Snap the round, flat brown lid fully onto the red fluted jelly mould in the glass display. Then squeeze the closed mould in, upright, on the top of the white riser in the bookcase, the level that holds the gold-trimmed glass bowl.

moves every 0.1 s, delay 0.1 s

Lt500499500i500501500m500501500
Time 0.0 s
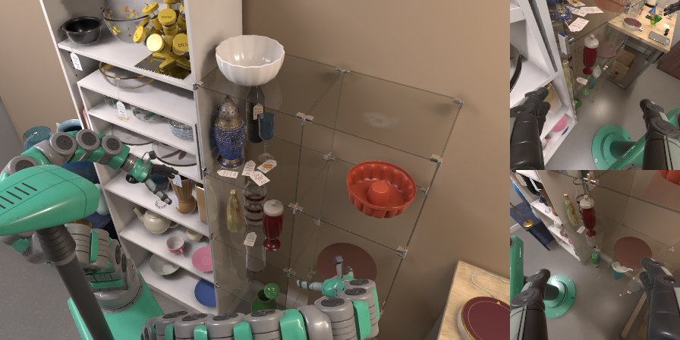C542 R548756425481568570597502524126t500425646i512574647m488574647e504696350 L425756515577564496505489401126t500575645i512426647m488426647e337698467

R501504500500502502500t500506500i500494500m500494500 L507498497502501501500t500494500i500506500m500506500
R502511502501505505500t500512500i500489500m500489500 L518496492505502502500t500488500i500512500m500512500
R503517503501507508500i500489500m500489500 L526494487507503502500t500488500i500512500m500512500e516489492
R504519503501508508500t500510499i500490499m500490499 L529493486508503502500t500490500i500511500m500511500e518487491
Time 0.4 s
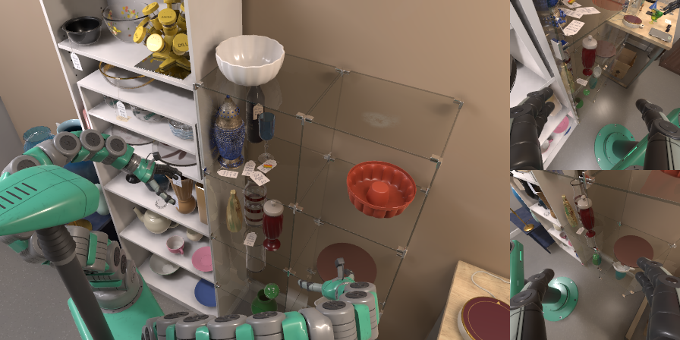C542 R548759425481567572598507519115t500433646i512565647m488565647e505697350 L430755513575566498503493400114t500567646i512435647m488435647e339696466

R504520502501508508500t500507500i500489500m500489500 L530493485508503502500t500493500i500511500m500511500
R503519502501508509500t500506500i500489500m500489500 L529493486508503502500t500495500i500511500m500511500
R503518503501508508500t500505500i500488500m500488500 L528494486507503502500t500495500i500511500m500511500
R504517503500508507500t500506500i500489500m500489500 L527494488507503502500t500494500i500511500m500511500
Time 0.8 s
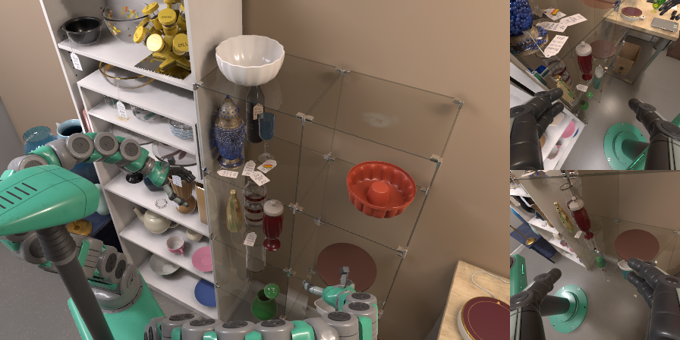C542 R549767426481563575598520508093t500442646i512553647m488553647e508702348 L442753507572569501498504400092t500557646i512448647m488448647e346691463

R504516502500508507500t500507500i500489500m500489500 L527494488507503502500t500493500i500511500m500511500
R502517502501507508500t500508500i500488500m500488500 L527494487508503502500t500492500i500511500m500511500
R502517503501507508500t500509500i500488500m500488500 L527494487508503501500t500491500i500512500m500512500
R504516502501508507500t500509500i500489500m500489500 L526494486507503501500t500491500i500511500m500511500
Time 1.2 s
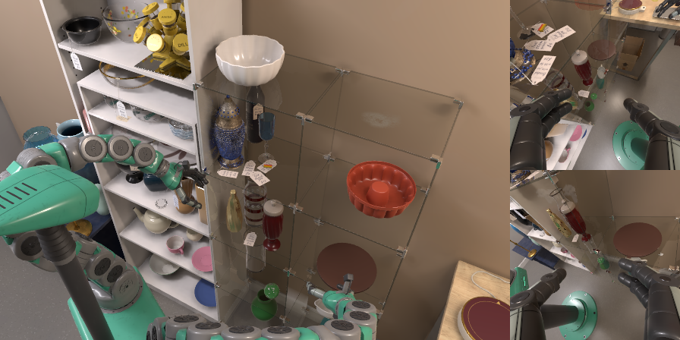C542 R551775428482560578595531498072t500450646i512539647m488539647e511707347 L454750502570571506493515401071t500549646i512461647m488461647e354686462

R504516502501508507500t500509500i500495500m500495500 L527495486507503502500t500491500i500505500m500505500
R503518503501508508500t500509500i500496500m500496500 L530494486508503502500t500491500i500505500m500505500
R503521503501509509500t500511500 L532493485509503502500t500489500
R504523503501510510500t500505499i500494499m500494499 L536492483510504502500t500498499i500504499m500504499
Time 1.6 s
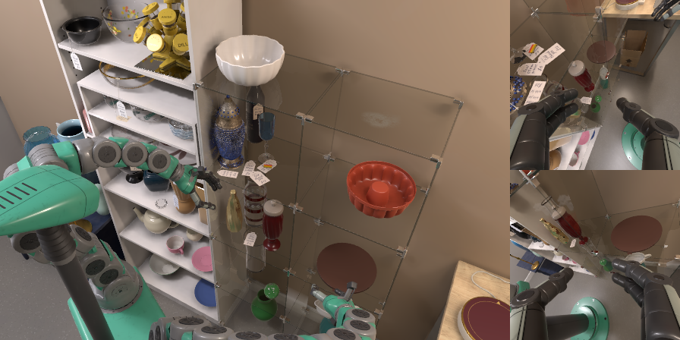C542 R552782429485557580590541488053t500461646i512532647m488532647e514712346 L466747496568573510487525404052t500539646i512469647m488469647e364682459

R505527504501512512500t500501500i500499500m500499500 L542491480511505503500t500489498i500510498m500510498
R506529505501513513500t500501500 L546490477512505504500t500496500i500500499m500500499
R506530504501513514500t500503500 L547490477513505504500t500492498i500504499m500504499
R504530504501513514500 L549490477513506503500t500501501i500495501m500495501
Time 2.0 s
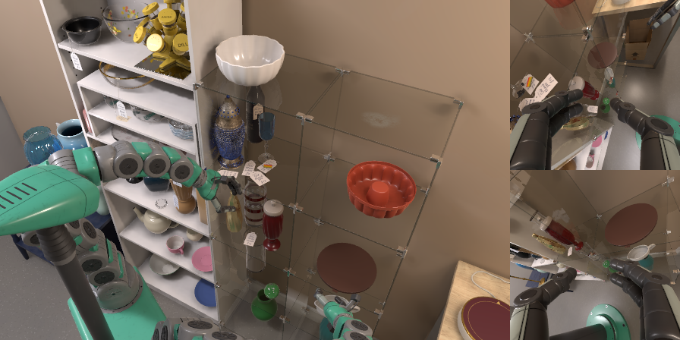C542 R555794431489553584578557474047t500465646i512530647m488530647e518720344 L484743487564575518479540411039t500530645i512474646m488474646e381679449

R505531505501513513500 L549490478512506503500
R506530505501514513500 L548489478512506503500t500502501
R506529504501514514500 L547490478512506503500
R505529504501513514500 L548490479513506503500
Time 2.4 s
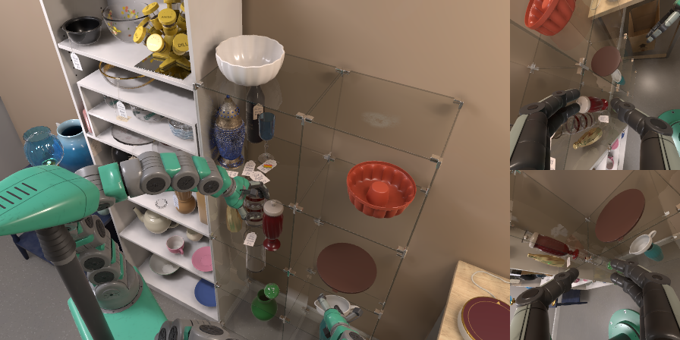C542 R557806433495550587558572462045t500468645i512530647m488530647e522730343 L504739477561575527469554422043t500531646i512471647m488471647e400681437

R504530505501513513500 L549489479513506503500
R505531505501514513500 L548491479512506504500
R506530505501514513500 L548490480512506503500
R506529504501513513500 L547492483511506503500
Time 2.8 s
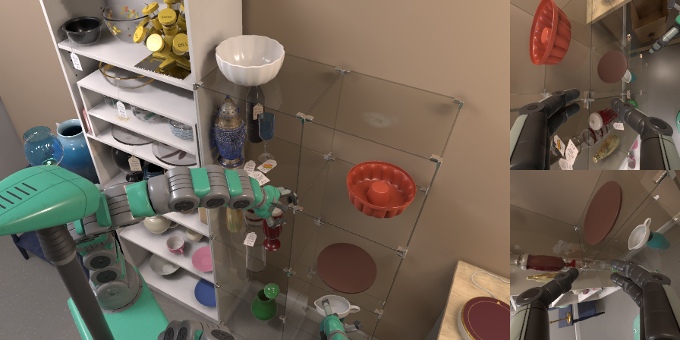C542 R559819435502547588534583455045t500468645i512530647m488530647e526741341 L524735467558572537459565436043t500531646i512470647m488470647e420686428

R504527504501512513500 L547492487510506503500
R504526506501511512500 L545494492509505503500
R506524510500511511500 L542495499508504501500
R507523515500510510500 L540498505506503501500
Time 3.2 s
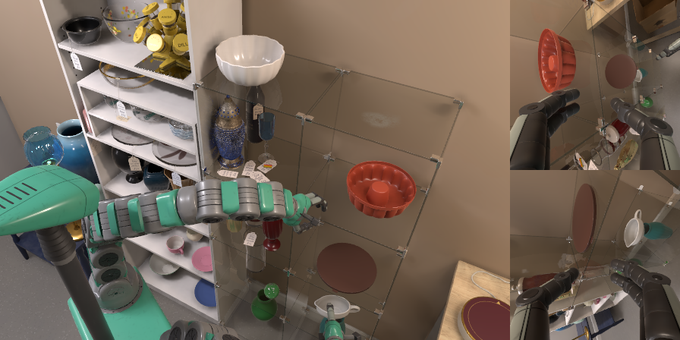C542 R562831437509546588511588453045t500468645i512530647m488530647e528752341 L544732461557570544451571450043t500531646i512470647m488470647e439692429

R508520519500508509500e510516518 L538500509505503501500
R510517525500506506500e513511526 L536501515503502500500
R511513531500505504500e514508532 L534503520502501500500e537515531
R513510536500504503500e514506537 L535503524501501500500e536514528
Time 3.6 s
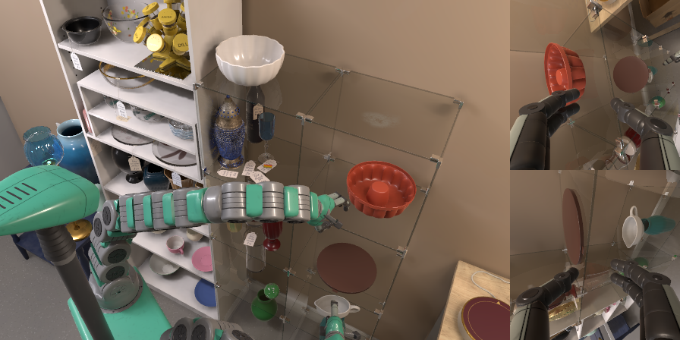C542 R566839447512547588495588453045t500468645i512530647m488530647e533759348 L559732463557568547448574456043t500531646i512470647m488470647e456699439

R516507542e514505544 L537506529e536513525
R517505546e515502550 L538507533e536516524
R515504543e512501547 L534508531501500499500e534521523
R512503535 L527506527e528520518
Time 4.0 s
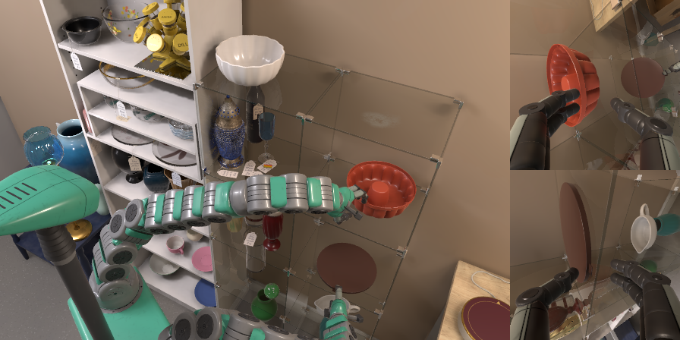C542 R572842465513547587492588454045t500468645i512530647m488530647e540761367 L574735474557568546447573457043t500531646i512470647m488470647e473706450

R510502526 L520506521e522518513
R506501518 L514502515
R503500509 L507502508
hold
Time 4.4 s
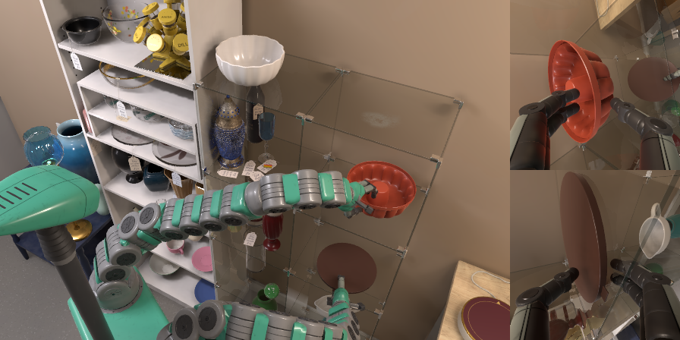C542 R576843475513547587492588453045t500468645i512530647m488530647e543762380 L582737480557567547447574458043t500531646i512470647m488470647e484715455

hold
hold
hold
R502506501 L501508501
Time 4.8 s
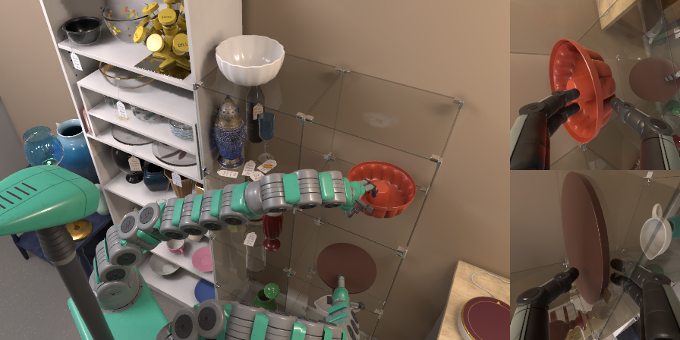C542 R576843475514547587492588454045t500468645i512530647m488530647e542762381 L582737481558567547448574458043t500531646i512470647m488470647e484715456

R502511501 L500515500
R498510495 L494516493
R494505488 L487510483
R491502483 L482506478
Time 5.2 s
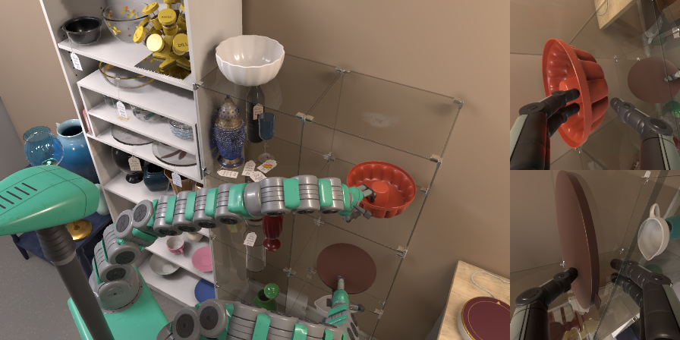C542 R575846473514547587493588454047t500466646i512530647m488530647e543765381 L581742479558567547448575458043t500531646i512470647m488470647e481713455

R490501482t500503500 L480501474
R489501482500499500500t500504500 L480500472
R489500482t500505500 L479500472i500501500
R491500484t500506499e500495485 L480499471
